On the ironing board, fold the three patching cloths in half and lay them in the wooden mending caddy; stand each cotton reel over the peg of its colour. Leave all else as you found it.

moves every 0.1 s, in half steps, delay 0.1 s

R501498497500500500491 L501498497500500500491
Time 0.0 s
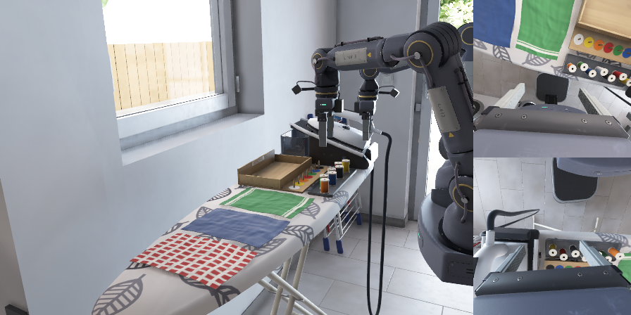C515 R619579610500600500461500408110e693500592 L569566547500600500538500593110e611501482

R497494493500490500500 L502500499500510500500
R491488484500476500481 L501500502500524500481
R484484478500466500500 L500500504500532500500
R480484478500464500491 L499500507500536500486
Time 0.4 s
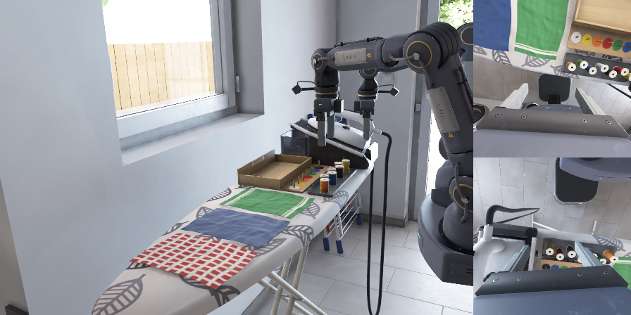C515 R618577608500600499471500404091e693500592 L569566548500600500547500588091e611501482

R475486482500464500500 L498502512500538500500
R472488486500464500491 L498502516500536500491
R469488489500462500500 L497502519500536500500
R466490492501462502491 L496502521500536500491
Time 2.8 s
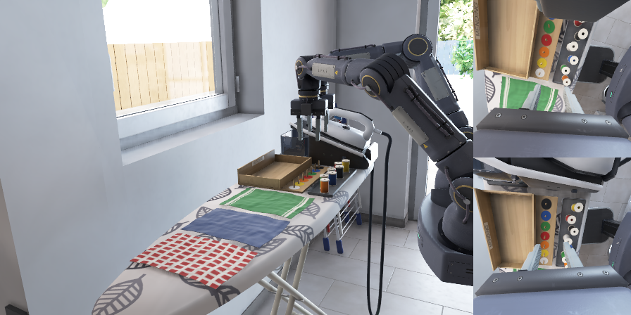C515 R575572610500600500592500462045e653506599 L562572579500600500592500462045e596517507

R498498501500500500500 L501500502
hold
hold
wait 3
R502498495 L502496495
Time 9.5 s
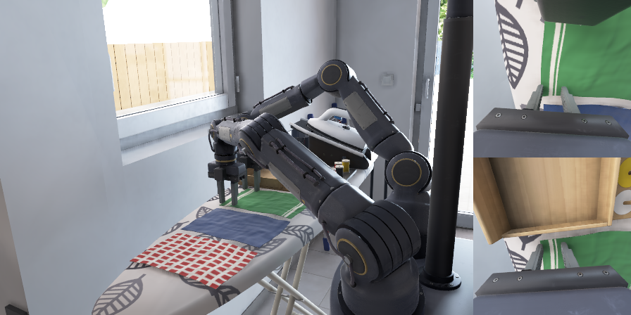C515 R513614581500600500583500445036e578521551 L494614553500600500583500445036e518546479

R500506496 L500508496
R501506497
hold
L501506497
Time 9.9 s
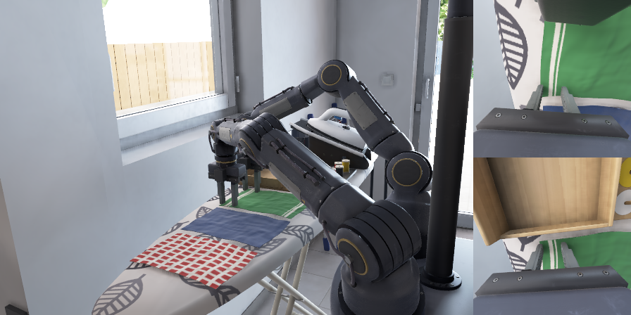C515 R513614581500600500583500445036e577521551 L494614553500600500583500445036e518546479

L501506497500502500500
hold
R501504497500500500494 L500506496500500500495
hold
L500504496500500500495
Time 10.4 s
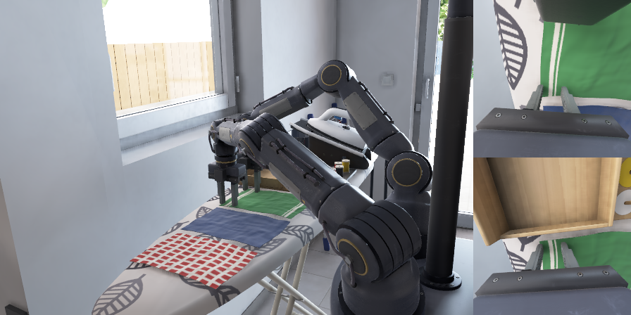C515 R513614581500600500583500445036e577521551 L494614553500600500583500444036e518546479

hold
hold
hold
R501504497500500500496 L501506497500500500495
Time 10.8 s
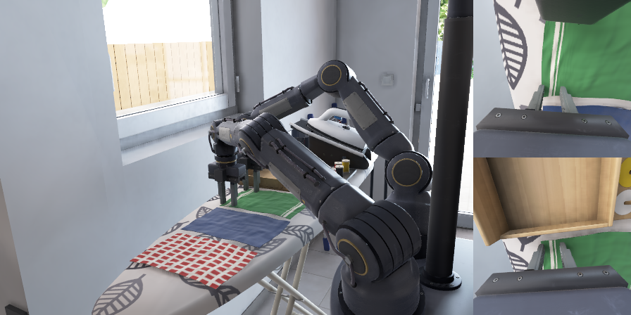C515 R513614581500600500583500445030e577521551 L494614553500600500583500445031e518545479

hold
hold
hold
R500506496500500500495 L501504497498500501495
hold
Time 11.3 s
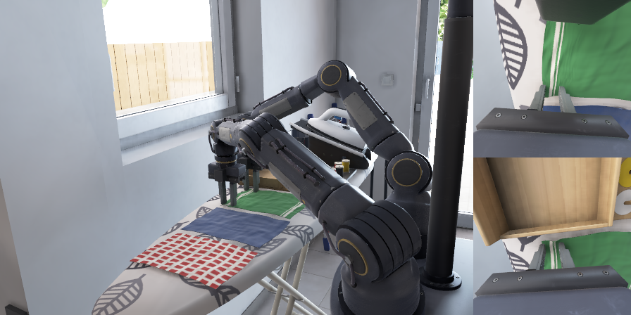C515 R513614581500600500583500445022e577521551 L494614553500600500583500445022e518546479

R501504497 L501506497500500500500
hold
R501504497500500500495 L500506496500500500495
hold
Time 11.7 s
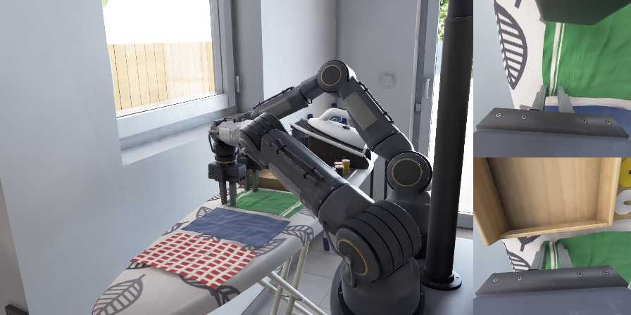C515 R513614581500600500583500445017e577521551 L494614553500600500583500445018e518546479

hold
hold
R501504497502500499495 L500504496500500500495
hold
R501506497500500500500 L498506496
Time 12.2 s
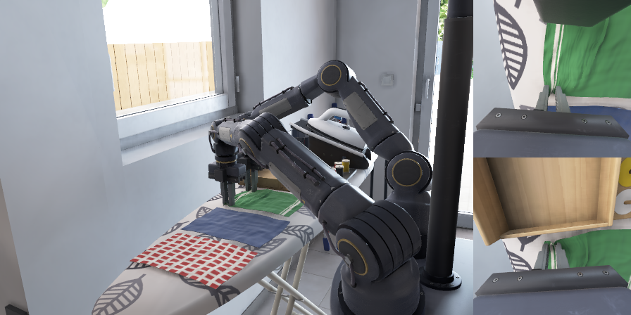C515 R513614581500600500583500444013e577521551 L494614553500600500583500445013e518545479

hold
R501504497500500500496 L500506496500500500496
hold
hold
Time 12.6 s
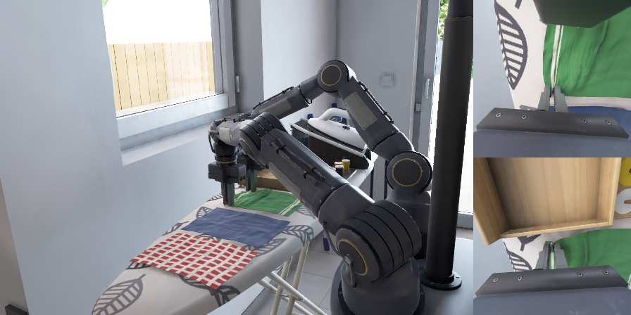C515 R513614581500600500583500444010e577521551 L494614553500600501583500445008e518545479

hold
R502506499500500500497 L500504496498500501497
hold
R502504499 L498506496498500501505
hold
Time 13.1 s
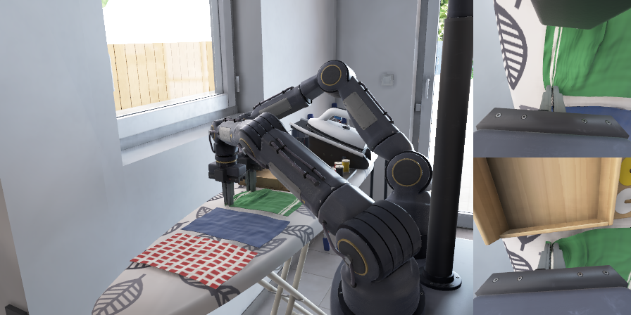C515 R513614581500600500583500444004e577521551 L494614553500600500583500445002e518545479

R502504499502500499495 L498506496500500500495
hold
R504506498
hold
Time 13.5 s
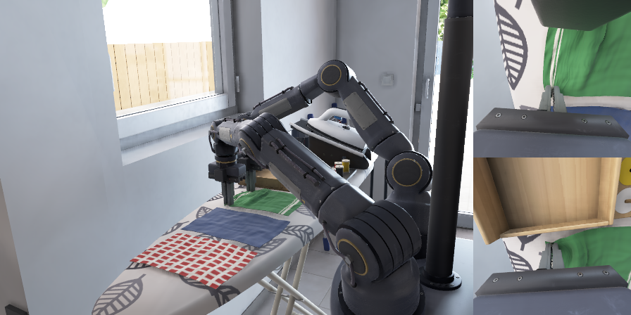C515 R513614581500600500583500444002e577521551 L494614553500600501583500445005e518546479

hold
R504504498
hold
L500504494
hold
R504506498
